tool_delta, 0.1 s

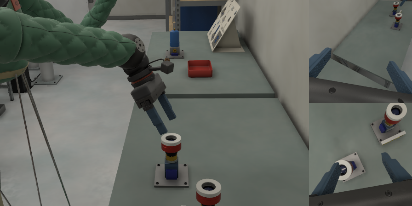R 18 455 867, 45 87 -18, -29 -5 -96, 80. L -8 210 1644, 49 49 -72, -86 38 -33, 110. Camera 672, -1 42 91, 100 3 0

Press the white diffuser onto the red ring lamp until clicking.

R511530485497501500500 L500500500
